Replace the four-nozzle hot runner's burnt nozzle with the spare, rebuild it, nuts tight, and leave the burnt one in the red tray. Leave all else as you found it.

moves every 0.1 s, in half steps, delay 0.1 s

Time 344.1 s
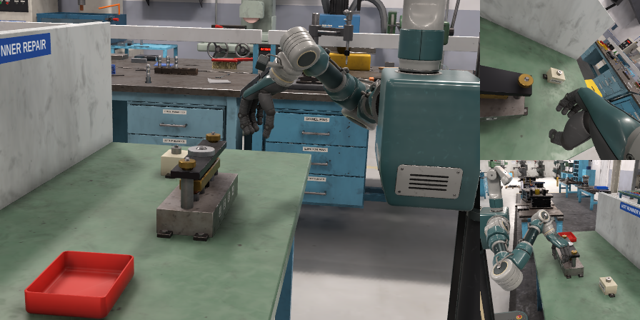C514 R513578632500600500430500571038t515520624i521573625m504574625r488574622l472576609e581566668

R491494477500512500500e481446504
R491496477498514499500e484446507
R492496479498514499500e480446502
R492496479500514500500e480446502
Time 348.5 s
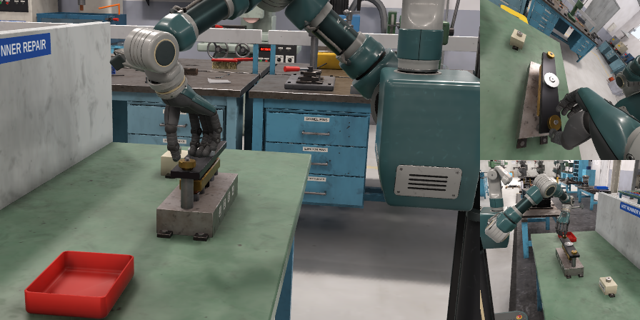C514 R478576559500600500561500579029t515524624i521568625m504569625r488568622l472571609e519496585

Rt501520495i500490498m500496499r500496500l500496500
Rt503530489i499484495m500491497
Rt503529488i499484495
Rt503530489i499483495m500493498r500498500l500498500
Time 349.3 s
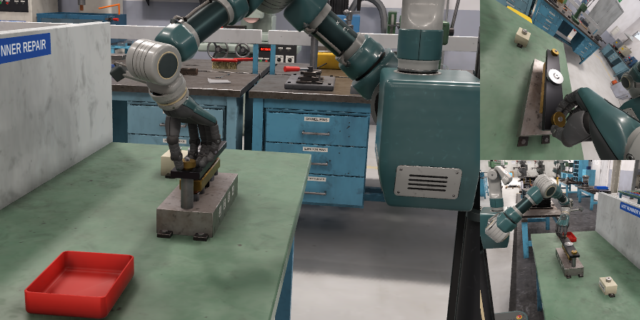C514 R478579558501600500545499589022t516529624i521567625m503566625r488562622l472565609e519497589

R504500498499378502500
R504500498500378500500e517498574
R503500499500378500500
R504500500497378501500i500481494
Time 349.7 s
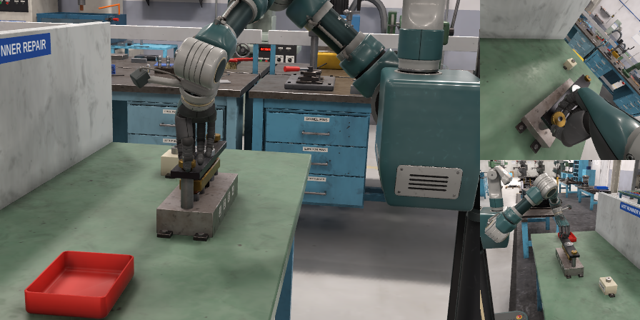C514 R478579558501600500465500594022t516529624i521568625m503566625r488562622l472565609e522496602

R506500499497378501500
R506500499499378502500e538520612
R504500498499378502500
R504500498499380502500e545546616
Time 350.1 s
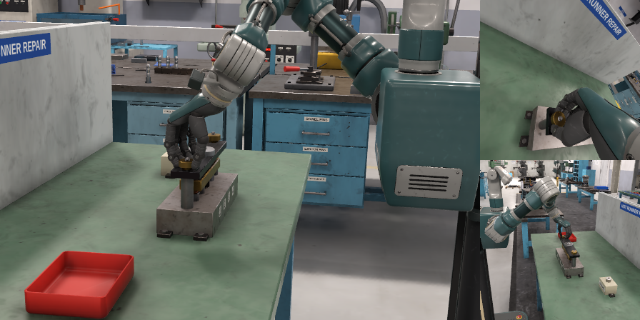C514 R479579558500600500407500538022t516530624i522568625m503566625r488562622l472565609e529499624

R504500498497384501500
R504500498497394501500
R504500498499404502500e527556569
R504498498499412502500
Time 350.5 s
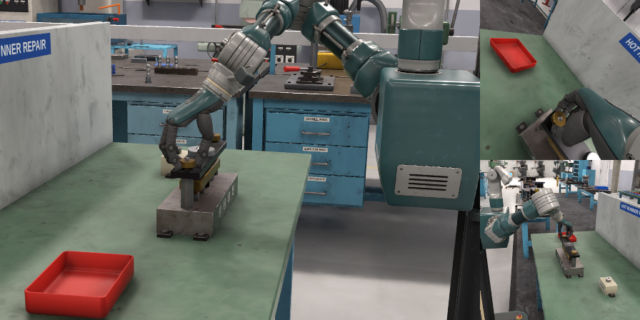C514 R479579558501600500407501463022t514530624i522567625m503567625r488562622l472565609e536510642

R502498497499416502500e501572543
R502500497499418502500t504523492i498483495m501493498e485594538
R501500498499416502500t505527489i498481493m501492497
R501500498500410500500t505528489
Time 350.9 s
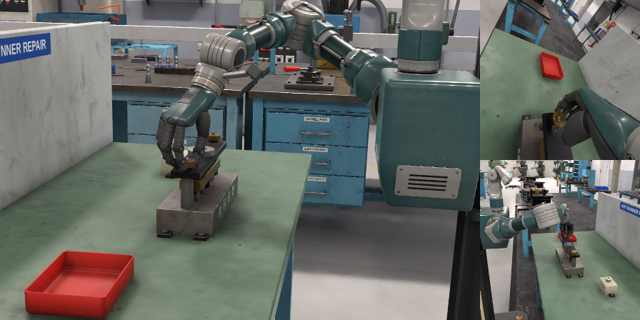C514 R479579559500600500442500418022t514530624i522567625m503567625r488562622l472565609e535525648

R502500497500404500500t505528489
R502500497500396500500i499481494m501493498e449554472
R504500498500388500500
R504500498500380500500e430532435
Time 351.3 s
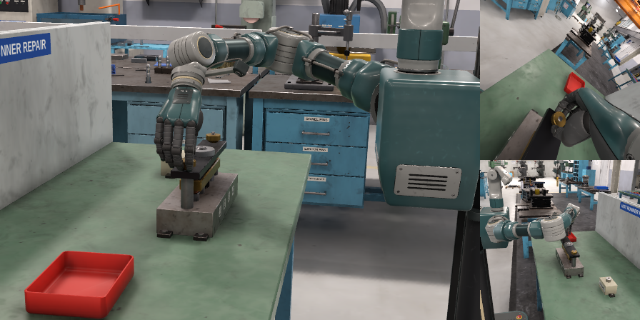C514 R479579559500600500505500400022t514529624i522567625m504566625r488562622l472565609e525536643

R504500498500378500500
R504500498502378501500e432514412
R505500496502378501500
R505500496502376501500e448494406
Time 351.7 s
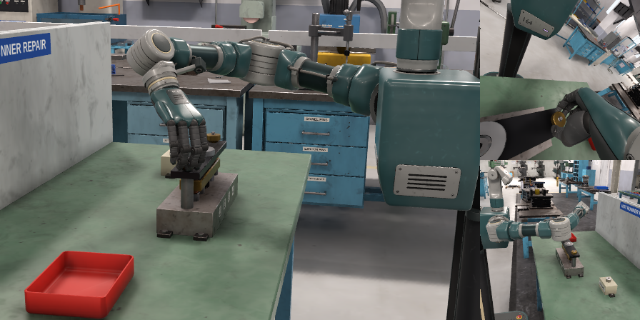C514 R478579559500600499577500436022t515529624i522567625m504566625r488562622l472565609e512540627

R504500498502378501500t504525491i498484495m501494498e462458407
R504500498503408499500t501512497i499493498m500498499e480446431
R506500499504450500500t499500500i501500500m500501500
Rt498500500i501501500m500502500r500501500l500501500e498484485
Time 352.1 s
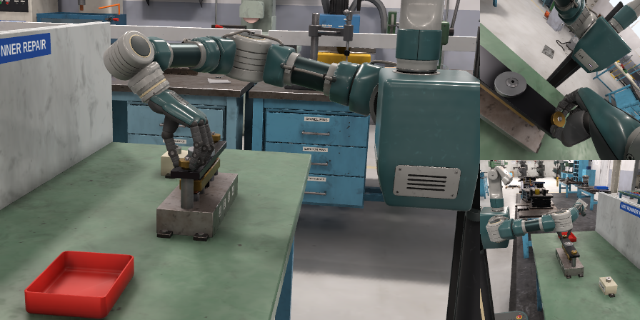C514 R478579559501600499600499501023t517528624i521567625m504565625r488562622l472565609e507532614

Rt498500499i500502500m500503500r500502500l500502500
R503500499503532499500t499500499i500503500m500503500r500503500l500503500e510484514
R501500498503576499500t499499499i500504500m500504500r500505500l500505500
R502498501503610499500t500495500i500505500m500505500r500510500l500510500
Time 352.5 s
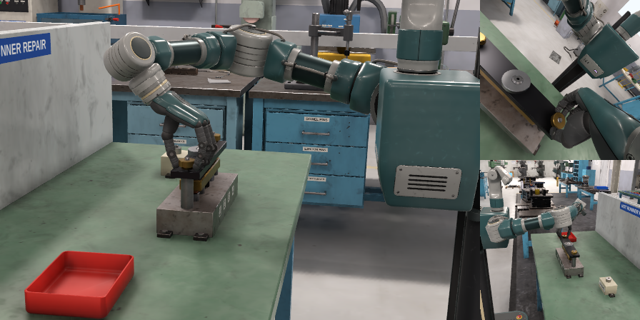C514 R479579559501600500600499491030t515524624i522570625m504569625r488565622l472567609e509530617

R503498502501622498500t500495500i499503500l500508500
R504498500500624500500e559494594
R504498498500622500500t500499500
R502498497502622501500e576468578
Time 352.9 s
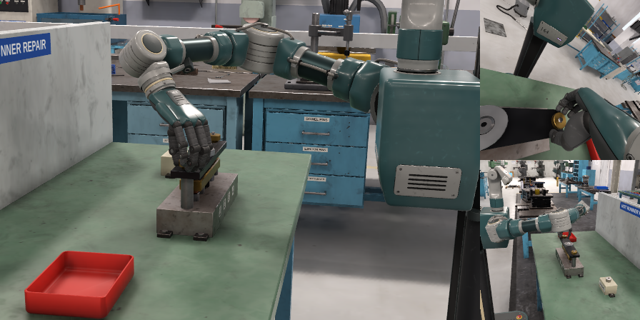C514 R479579559501600500562500422039t514519624i521573625m504573625r488574622l472576609e519529635

R502498497500622500500
R502496497500618500500e574444547
R502496497500610500500
R502498497500600500500e558410499
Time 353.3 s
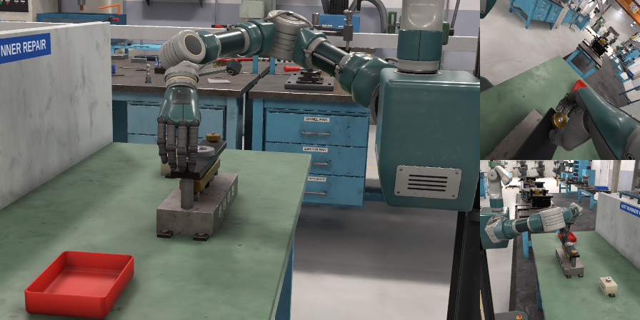C514 R479579559501600501486501401038t514520624i521573625m504573625r488574622l472576609e533518644

R503498495499588502500
R502498494499580502500
R502498494500578500500e540372410
R502498497501574498500
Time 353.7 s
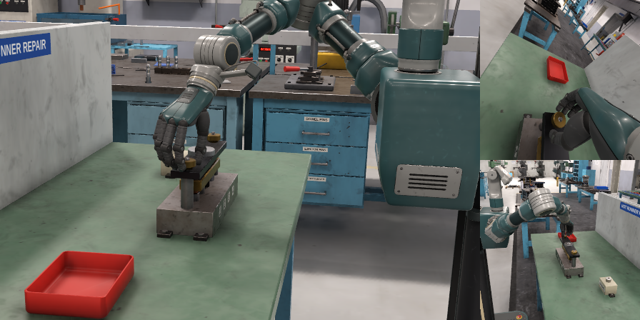C514 R479579558500600500432500427038t515520624i521573625m504573625r488574622l472576609e542496634

R502498497501572498500
R502498497501570498500e532410362
R501500498501576498500e516450396
R499500497500584500500e491486447
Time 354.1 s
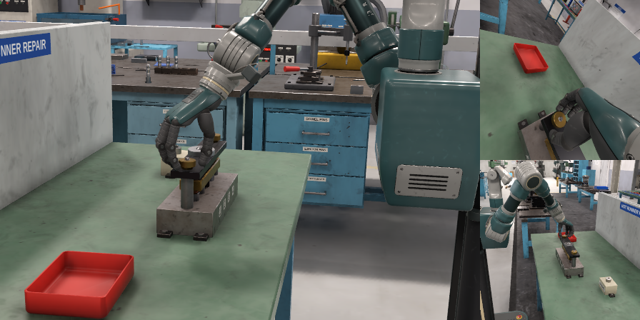C514 R479579558501600500405501468038t515520624i521573625m504573625r488574622l472576609e549477608

R498502499500590500500e466510476
R498500496500602500500e442526483
R498500496501614498500e423542480
R500502496501620498500e408558480
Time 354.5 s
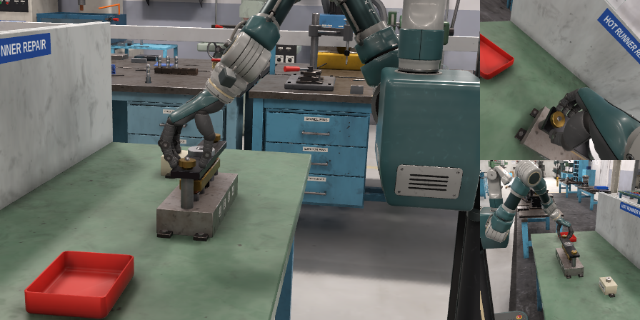C514 R478579558500600500405500532038t515520624i521573625m504573625r488574622l472576609e539482604

R501502498501620498500e402574483
R501502498501622498500e404584484
R501502498501622498500
R503502499501622498500
